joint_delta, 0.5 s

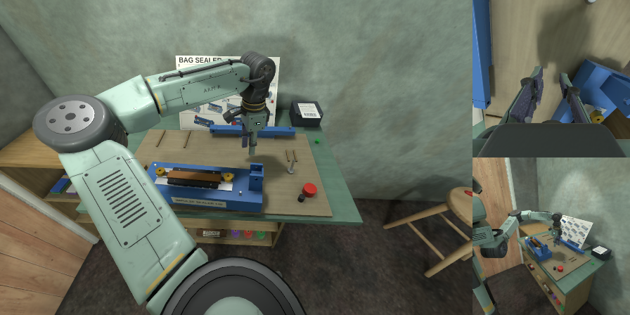R joints -48 109 83 107 -111 -91 18, 682 -65 102, -1 1 -100, -98 -21 1, 30. Torso joints 610. Base. Camera 236 -3 520, 69 -2 -73, -4 -100 0

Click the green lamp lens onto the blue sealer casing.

R743486574312528510459500 B500500500
